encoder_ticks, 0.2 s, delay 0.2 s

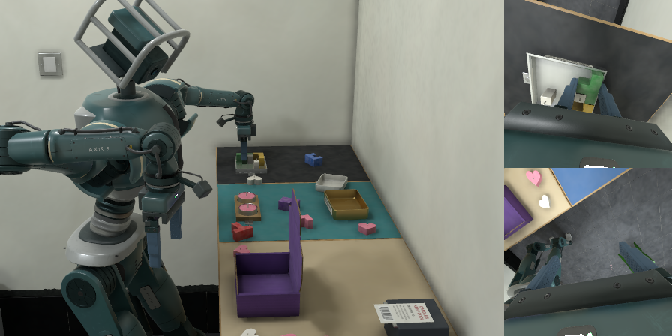R joints 33 117 -23 108 115 -95 6, 292 -497 301, 0 0 -100, 0 -100 0, 110. L joints 112 110 -121 61 -91 77 148, 154 755 35, 0 0 -100, -27 96 0, 38. Torso joints 437. Base. Camera 714 -1663 929, -20 91 -36, 98 21 0
2420,3380,1789,3271,3361,970,2113,110,3318,3302,671,2741,1009,2923,3736,38,437,0,0,2048

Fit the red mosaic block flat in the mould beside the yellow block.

2420,3380,1790,3271,3361,969,2114,110,3317,3300,669,2740,1009,2924,3737,53,437,0,0,2048
